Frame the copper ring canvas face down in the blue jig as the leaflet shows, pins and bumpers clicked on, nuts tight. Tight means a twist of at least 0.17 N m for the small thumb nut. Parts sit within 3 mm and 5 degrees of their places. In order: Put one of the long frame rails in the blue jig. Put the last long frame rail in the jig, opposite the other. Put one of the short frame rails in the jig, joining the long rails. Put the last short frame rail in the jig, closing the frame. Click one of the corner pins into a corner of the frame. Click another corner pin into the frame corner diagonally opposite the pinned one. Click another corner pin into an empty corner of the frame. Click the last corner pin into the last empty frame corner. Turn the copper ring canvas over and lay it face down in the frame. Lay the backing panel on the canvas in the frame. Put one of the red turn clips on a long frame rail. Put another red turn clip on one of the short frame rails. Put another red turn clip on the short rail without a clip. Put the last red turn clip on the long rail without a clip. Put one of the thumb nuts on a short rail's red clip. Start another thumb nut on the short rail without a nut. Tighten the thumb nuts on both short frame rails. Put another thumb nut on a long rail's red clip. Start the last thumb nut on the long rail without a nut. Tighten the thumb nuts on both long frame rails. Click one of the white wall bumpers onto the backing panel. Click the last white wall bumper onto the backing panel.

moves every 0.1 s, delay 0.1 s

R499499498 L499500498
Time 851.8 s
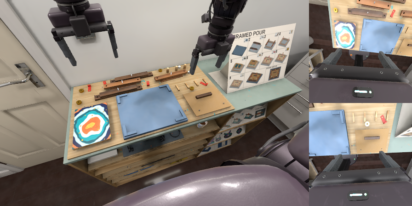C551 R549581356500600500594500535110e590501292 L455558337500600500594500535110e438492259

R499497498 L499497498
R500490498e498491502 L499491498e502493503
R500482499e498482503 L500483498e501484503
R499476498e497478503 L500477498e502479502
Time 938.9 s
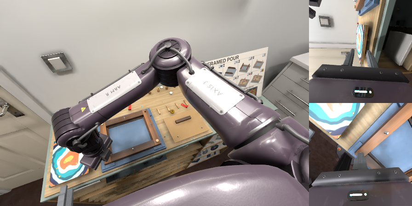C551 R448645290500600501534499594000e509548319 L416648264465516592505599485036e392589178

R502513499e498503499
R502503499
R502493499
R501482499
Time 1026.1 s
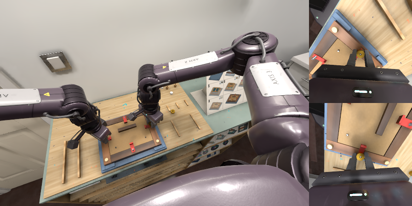C551 R495644330500600500440500580022e564548328 L441644309500600500418500558022e396531268

R500500499501555500500 L500500499500552500500
R500500499500556500500e498500500 L500500499500552500500e501500502
R500500499500556501500e498498500 L500500499500551500500e501501501
R500500499500555500500 L500500499500551500500e500503501
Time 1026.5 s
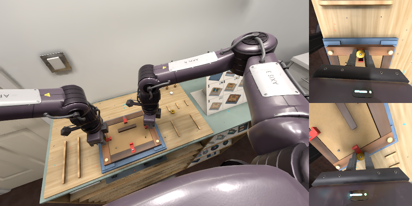C551 R495644330500600500520500598022e563548328 L441645309500600500483500599022e396531268

R500500499500555500500e498500500 L500500499500552500500e501502502
R500500499500551500510 L500500499500548500510
R500500499500532500505 L500500499500530500505
hold
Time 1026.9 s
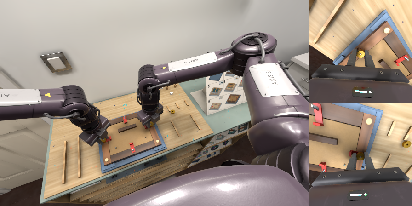C551 R495644330500600500582500557022e563549328 L441645310500600500552500585022e397531269

R500500499500502500500
hold
hold
hold
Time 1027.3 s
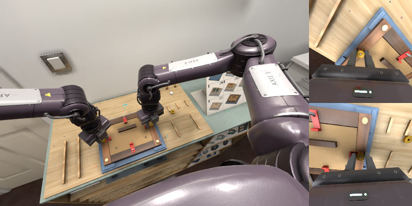C551 R495645330500600500585500553027e564549328 L441645309500600500556500583022e397530269

hold
hold
L501499499
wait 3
R500495499501476500500e497490500 L500495499500477500500
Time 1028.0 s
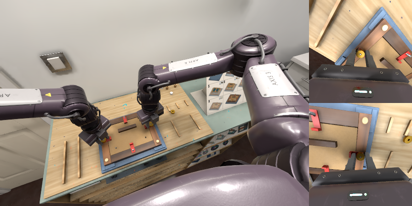C551 R495645329500600500585500553027e564549328 L441645309500600500555500583027e397530269

R500491499501453500500e498484500 L500491499500453500500
R500493499500446500500e495486499 L500493498500445500500
R500497498500445500500e494489499 L500498498500445500500
R500499499500444500500 L500500499500445500500
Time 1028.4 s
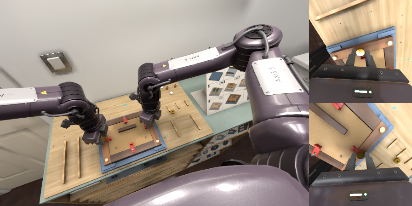C551 R495642330500600500534500594027e563543328 L441642309500600500492500600027e395532267

R500499500500444500500 L500499500500444500500
R501500499500445500500e493490500 L500500499500445500500e496512499
R500499499500445500500 L500500499500445500500
R500499498500445500500 L501499499500445501500
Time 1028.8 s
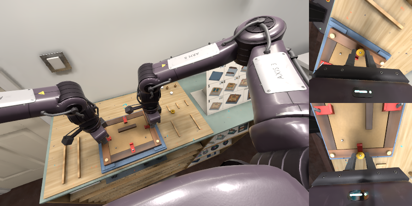C551 R495642329500600500452500588027e561540327 L441642309501600500420501560027e392539266

R501499499501445500500e493488498 L500499498500445501500
R501499499501444500500 L500499499500445500500
R500499499500445500500 L500500499500444500500e497510499
R500499499500445500500 L501500498500444500500e502503502
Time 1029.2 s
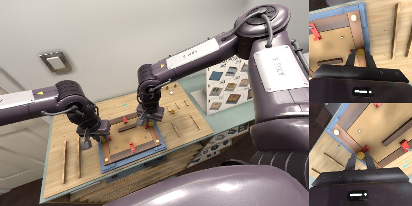C551 R495642329500600500405500532027e559534327 L441642309500600500400500491027e390544265

R501499499500445500500 L501499499500445500500e501498501
R501499499500445500500e496496499 L500499499500445500500
R500499499500445500500 L500499499500445500500e501499501
R500500499500444500500e499503501 L500500499500445500500e502498502
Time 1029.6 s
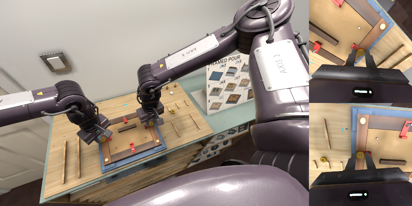C551 R495642329500600500419500442027e557530326 L441642309501600500450500413027e389545265

R500499499500444500500 L501499499500445500500e502501502
R501500499500445500500e500502501 L501499499499444500500e502500502
R500499499500445500500 L500499499500444500500
R501499499500445500500e500503501 L500499499500445500500e501502501
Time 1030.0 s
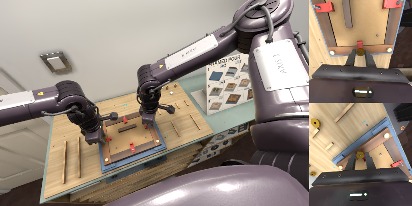C551 R495642329500600500490500401027e556530326 L441642309500600500532500405027e390545265

R500499499500444500500 L500500498499445500500e502498502
R501502499500445500500e500506502 L501501499500445500500
R501503499500445500500 L501503499500445500500
R501505499500445500500 L500505499500444500500
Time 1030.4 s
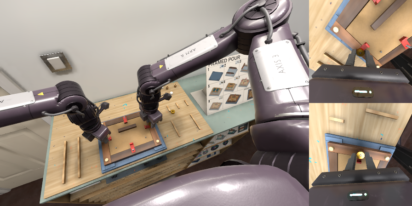C551 R495643329500600500568500426027e557531326 L442643310500600500592500460027e389546265

R500504499500448500473 L500505499500448500473e499511500
R500502499500468500500 L500502499500468500500
R500500499500489500500 L501500499500489500500
hold
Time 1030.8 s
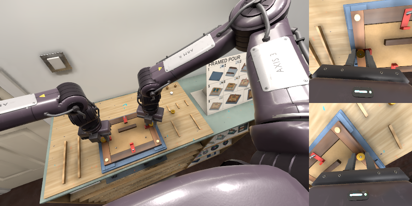C551 R495644329500600500597500478027e554528325 L442644309500600500598500520027e389550265

hold
hold
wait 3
R500499499500523500500 L501499499500524500500
R500499499500547500500 L501499499500547500500
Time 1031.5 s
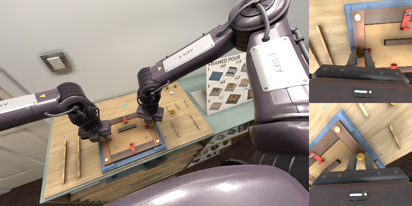C551 R495644329500600500598500478022e554528325 L441645310500600500598500520022e389550265

R500499499501555501500 L501499499500554500500e503489503
R501499499501555501500 L500499499500555500500
R501499499500555500500 L500499499500556500500
R500499499500555500500 L500499499500555500500e504489503
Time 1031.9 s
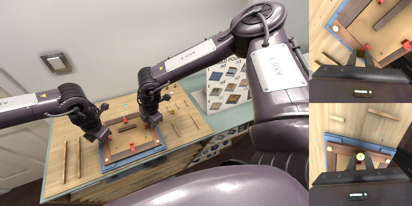C551 R495644329500600500563500422022e558534327 L442645309500600500589500455022e390546265

R500499499500556500500 L500499499500555500500
R500499499500556500500 L500499499500555500500e505486503
R501499499500556500500e503509501 L500499499500556500500
R501499499500555500500 L500499499500556500500
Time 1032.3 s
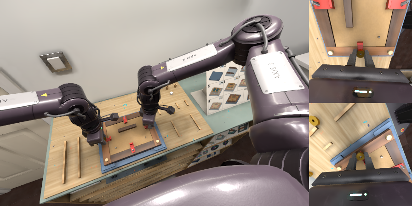C551 R495644329500600500473500404022e560540328 L441645309500600500516500401022e392541266

R501499498500555500500 L500499499501555500500
R500499498500555500500 L500499499501555500500e507488503
R500499498500555500500 L500499499500555500500
R500499499500555500500 L500499499500555500500
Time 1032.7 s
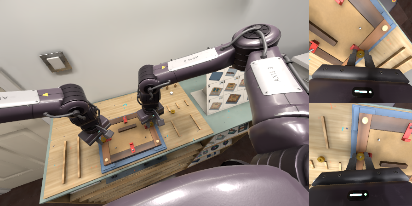C551 R495644329500600500410500456022e562544328 L441644309500600500436500423022e394535267

R500499499500556500500e501508500 L500499499500556500500
R500499499500556500500 L501499499500556499500e505496503
R500499499500555500500e498499501 L501499499500555499500e501499502
R500500499500555500500 L500500499501555500500e501500502
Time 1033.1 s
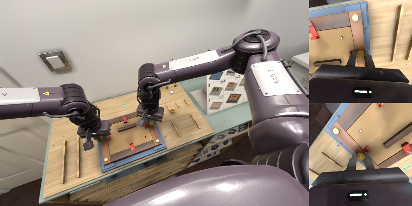C551 R495644330500600500408500538022e564548328 L441644309500600500400500497022e397531268

R500499498501555500500e499502500 L501499499501555500500e499502500
R500499498500556500500e497499500 L501499499500556499500e500504501
R500499499500556500500 L501499499500556499500e501501501
R500499499500555500500e498501500 L501499499500555500500e501500501
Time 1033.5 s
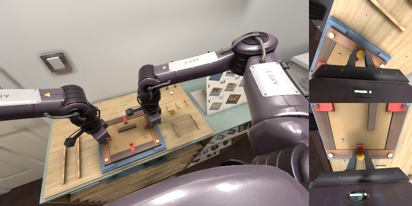C551 R495644329500600500467500594022e564548328 L441645309500600500431500573022e396532268

R500499499500555500500e497498500 L501500499500555500500e499504501
R500499499500555500500 L501500499500556499500
R500499499500556500500e499508500 L501500499500556499500
R500499499500552500510 L501500499500551500510e507492503
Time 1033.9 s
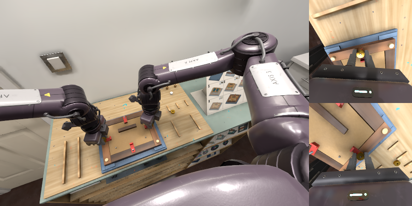C551 R496644329500600500549500587022e564549328 L441645310500600500509500600022e397531269

R500500499500532500505 L501500499500532500505
R500499499500511500500
hold
L500499498500500500500
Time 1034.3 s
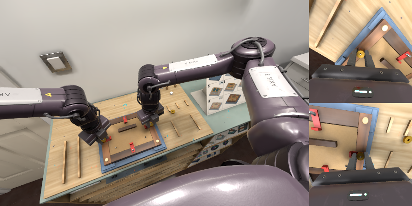C551 R495644329500600500585500553022e564551328 L441645310500600500555500583024e399528269

R500500499500500500500
hold
hold
hold
R501495498500476500500e495482500 L500495499500476500500
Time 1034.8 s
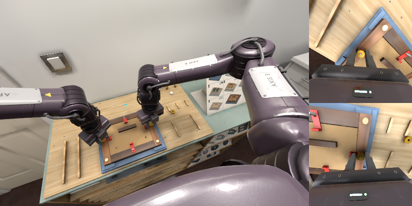C551 R495644330500600500585500553027e564551328 L441645309500600500556500583027e399528269

R501491498500453500500e494475500 L500492500500453500500
R500492499501446500500e495481499 L500494499500445500500
R500497498500445500500 L500498499500445500500
R500499499500444500500 L500500498500445500500
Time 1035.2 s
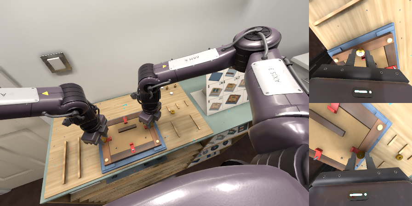C551 R495643329500600500543500590027e563544328 L442643310500600500502500600027e396531268

R500499500500445500500 L500499499500445500500
R501500499500445500500 L500499499500445500500e497510500
R501499499500444500500 L500499499500444501500
R500499498500444500500 L500499499500444500500
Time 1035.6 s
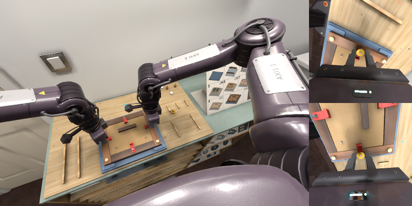C551 R495642329500600500461500592027e562540328 L441642309500600500427500568027e392537266

R500499499501445500500 L500500499500445500500
R500499499501445500500 L500500499500445500500
R501499499500445500500e492487498 L501499499500445500500e498510500
R500499499500445500500 L501499499500445500500
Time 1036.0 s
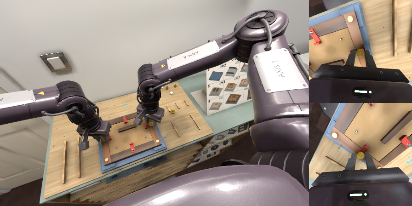C551 R495642329500600500405500532027e560536327 L441642310500600500400500490027e390543265

R500499499500445500500 L500499498500445500500e501506501
R501499498500444500500 L500500498500444500500e501500501
R501499499500445500500e494492498 L500499499500444500500
R500499500500445500500e499502501 L501499500500445500500e502499502
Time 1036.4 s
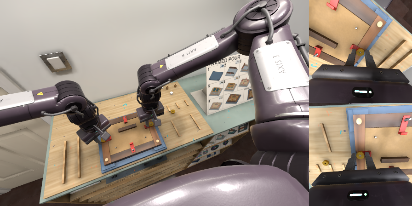C551 R495642329500600500413500450027e557530326 L441642309500600500441500419027e390545265

R500500499500445500500 L500500499499445500500e503498503
R501499499500445500500e501503501 L501499499499445500500
R501499499500444500500 L501499499500445500500e502500502
R501500499500444500500e500502501 L500499499500444500500
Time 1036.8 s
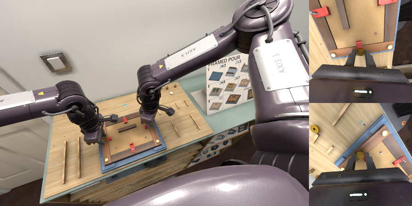C551 R495642329500600500479500402027e557530326 L442642310500600500521500402027e389545265

R500499499500445500500 L500499499500445500500e501501501
R500502499500445500500e499504501 L500502498500445500500e502500502
R500503499500445500500 L500503499500444500500
R501504499500445500500 L501504499500444500500e501510502
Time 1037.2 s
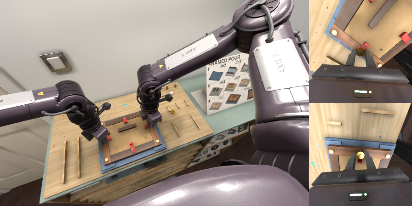C551 R495642329500600500560500420027e557530326 L441642310500600500587500451027e390545265

R500503500500448500473e492495499 L500505498499449500473
R500502499500468500500 L500502499500468500500
R501501499500489500500
L501499499
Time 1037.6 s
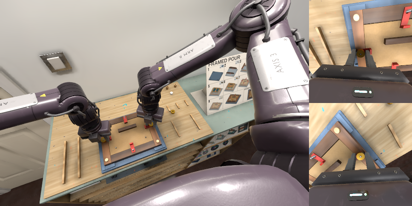C551 R495644329500600500597500476027e554529325 L441644309500600500598500519027e389549265

L501499499500500500500
hold
hold
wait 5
R500499498500524500500 L501499499500524500500
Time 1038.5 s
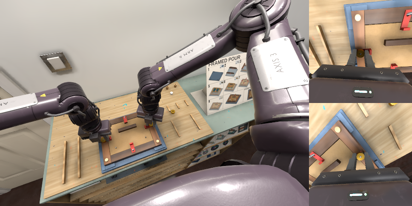C551 R495644329500600500598500478022e554528325 L441644310500600500598500520022e389549265

R500499498500547500500 L501499499500547500500
R500499499500555501500 L501499499500555500500e505488504
R501499499500555501500 L501499499500555500500
R501499499500555500500e506512503 L501499499500555500500
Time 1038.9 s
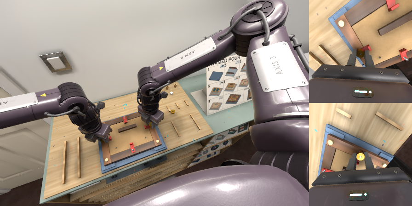C551 R495644329500600500571500429022e557533326 L441644309500600500594500465022e390546266

R500499499500555500500 L501499499500555500500
R500499499501556500500 L501499499500556500500
R500499499501556500500 L501499499500556500500e507487504
R501499499500555500500e504510501 L501499499500555500500
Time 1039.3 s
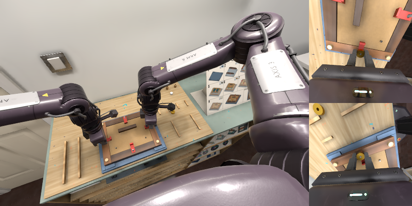C551 R495645329500600500494500400022e560539328 L442645309500600500536500407022e392542267

R501499499500555501500 L501499499500555500500
R500499499501555500500 L500499499500555499500
R500499499500555500500 L500499499500555500500e507487503
R500499499500556500500 L501499499500556500500
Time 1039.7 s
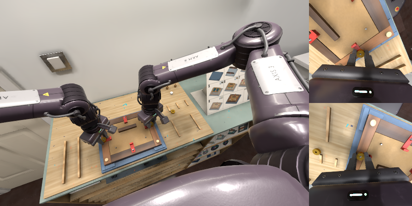C551 R496644329500600500428500430022e562543328 L442644309500600500463500407022e394536267

R501499499500556500500e501508501 L501499500500556500500
R501499499500555500500 L501499500501555500500e503497502
R500499499500555500500 L501499500501555500500e498505499
R500499498500555500500e497501500 L500499499500555500500
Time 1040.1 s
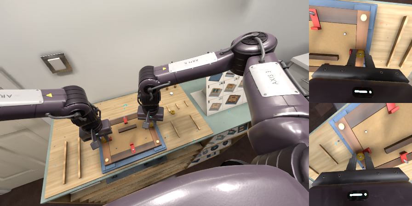C551 R495645329500600500402500518022e564549328 L442645309500600500403500476022e397532269

R500499498500555500500 L501499499500555499500e501501501
R500499498500555500500e499502500 L501499499500555499500e498503500
R500499498500556500500e498498500 L501499499500556499500e500502501
R500499499500556500500 L501499499500556500500e500502501
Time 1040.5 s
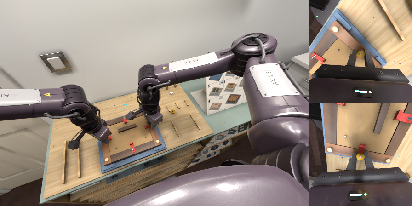C551 R495644329500600500439500579022e564549328 L441645309500600500412500547022e397531268

R500499499500555500500e498499500 L501499499500555499500e500503501
R500499499500555501500e498497500 L501499499500555499500e501500501
R500499499500555500500 L501499499500555500500e502501502
R500499499500556500500 L501499499500556500500e501501501
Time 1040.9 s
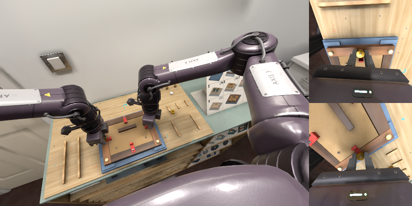C551 R496645329500600500529500596022e564548328 L441645309500600500488500599022e397531268

R500499499500552501510 L501499499500552499510
R500499499500532500505 L501499499500532500505
R500499499500511500500 L501499499500511500500
hold
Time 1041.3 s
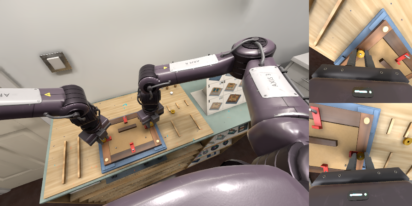C551 R495644329500600500584500555022e564551328 L441645310500600500554500584022e398530269

hold
hold
hold
hold
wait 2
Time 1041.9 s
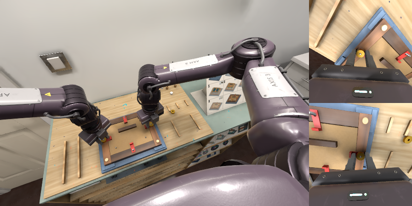C551 R495644329500600500585500553027e565552328 L442644310500600500555500583027e398530269

hold
L499500498
hold
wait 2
R500495498500476500500e493482500 L501495499500476500500
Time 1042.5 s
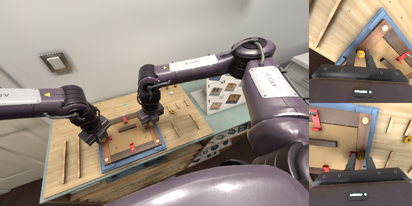C551 R495644329500600500585500553027e565552328 L441645309500600500555500583027e397530269

R501492498500452500500e494474500 L501491499500452500500
R500492499501445500500e495481499 L500493499500445500500
R500497499500445500500e496489500 L500497499500445500500
R500499499500444500500 L500500499500444500500
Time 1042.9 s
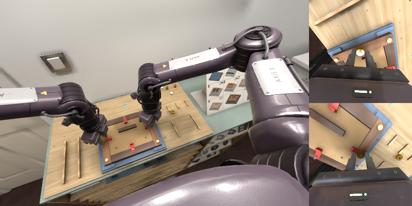C551 R495642329500600500543500590027e563544328 L442642310500600500502500600027e395532267

R500499500500444500500e493488499 L500499500500443500500
R501500499500444500500e494492499 L501500499500444500500
R500499499501444500500 L500499498500444500500
R500499498500444500500 L500499499500444500500
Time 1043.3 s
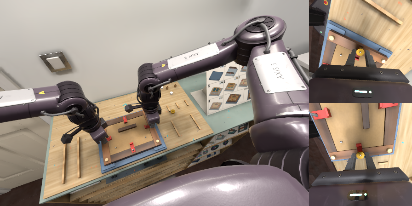C551 R495642329500600500460500592027e561539327 L441642310500600500426500567027e392538266

R501499498500444500500 L501500499500444500500e499510501
R500499499500444500500 L501499499500444500500
R501499499501444500500e492488498 L501499499500444500500
R500499499500444500500 L500500499499444500500e500506501
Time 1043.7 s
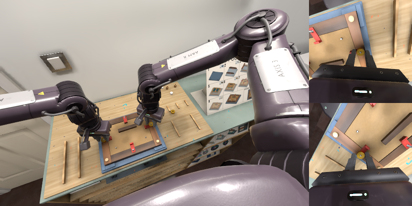C551 R495642329500600500404500529027e560536327 L442642310500600500401500488027e390543265

R500499499500443500500 L500500499499444500500e503500503
R500499499500444500500 L500499499500444501500
R501499499500444500500e497496499 L501498499500444501500e500499502
R501499499500444500500e501503501 L500499498500444500500e501498501
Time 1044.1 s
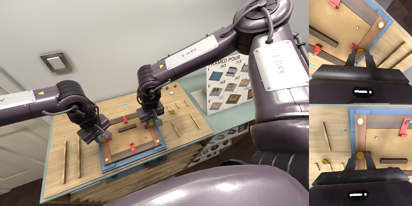C551 R495642329500600500415500447027e557530326 L442642310500600500444500417027e390545265

R501500499500444500500 L501500499500444500500
R500502500500444500500e499503501 L501502499500444500500e501501502
R500503499500444500500 L500504499500444500500
R501504499500444500500e499506502 L500503499500444500500e500508501
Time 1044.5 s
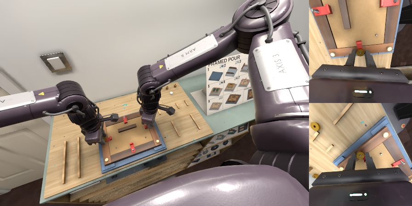C551 R495642329500600500485500401027e556530326 L442643310500600500526500404027e390545265

R500503499500448500473e499506502 L500504498500448500473
R501503499500468500500 L500502499500468500500
R501501499500489500500 L500501499500489500500
L500499499500498500500
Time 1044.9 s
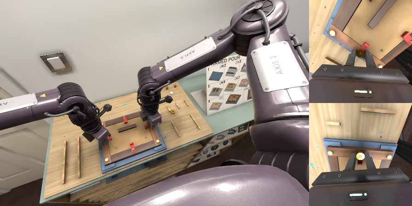C551 R495644329500600500550500413027e556532326 L442644309500600500581500441027e389549265

hold
hold
hold
hold
